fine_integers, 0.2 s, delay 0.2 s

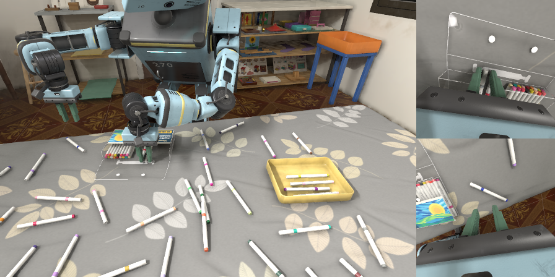R 546 -297 556, -1 0 -100, 12 -99 0, 30. L 617 3 453, -2 0 -100, 13 -99 0, 20. Base. Camera 1237 318 993, -81 -12 -57, -14 99 0
54553,-29725,55642,-31328,-1866,92,3000,61665,253,45309,31338,2032,-270,1973,0,0,0

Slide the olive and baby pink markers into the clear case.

54560,-29730,55635,-31327,-1868,92,3000,63805,528,45291,31201,2022,-2184,1974,3,7,1
